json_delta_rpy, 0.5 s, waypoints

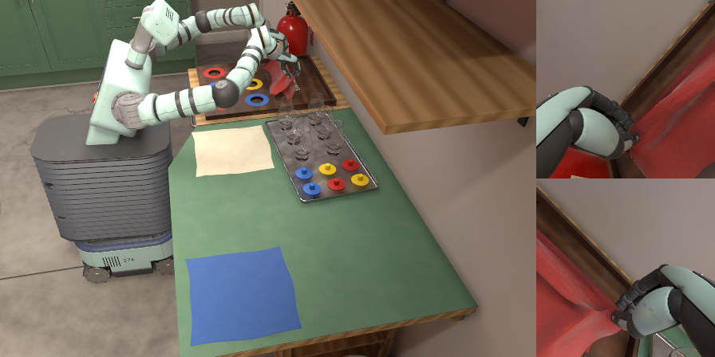R 737 -28 94, 10 0 -99, 99 0 10, 0, tips 14 36 102, 17 48 105, 3 46 104. L 728 168 93, 10 0 -99, -99 0 -10, 0, tips 14 -37 102, 18 -49 105, 3 -49 104. Base. Camera 408 -1582 943, 12 75 -65, 99 -16 0

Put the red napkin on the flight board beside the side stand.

{"right": {"position": {"x": 34.2, "y": 0.2, "z": -24.3}, "rotation": {"roll": -0.1, "pitch": 3.5, "yaw": 0.0}, "thumb": {"thumb_x": 1.0, "thumb_y": 10.0, "thumb_z": -4.0}, "index": {"index_x": 0.3, "index_y": -8.3, "index_z": -3.4}, "middle": {"middle_x": 0.3, "middle_y": -3.5, "middle_z": -1.7}}, "left": {"position": {"x": 34.5, "y": 1.7, "z": -23.4}, "rotation": {"roll": -0.1, "pitch": 3.6, "yaw": -0.1}, "thumb": {"thumb_x": 0.7, "thumb_y": -8.2, "thumb_z": -3.3}, "index": {"index_x": -0.5, "index_y": 8.7, "index_z": -3.2}, "middle": {"middle_x": 0.2, "middle_y": 3.3, "middle_z": -1.4}}, "base": {"forward": 0.0, "left": 0.1, "turn_left": 0.0}}
